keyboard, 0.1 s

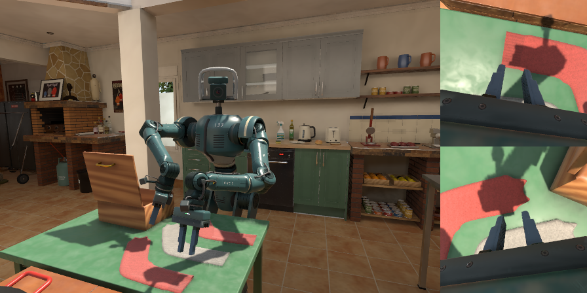R -270 409 958, -35 94 -6, -18 -1 98, 29. L -108 411 734, -15 94 -31, -91 0 42, 29. Base. Camera 498, 0 13 99, 100 1 0

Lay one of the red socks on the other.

R> a9 f10 s3 j1 L> a4 f10 s8
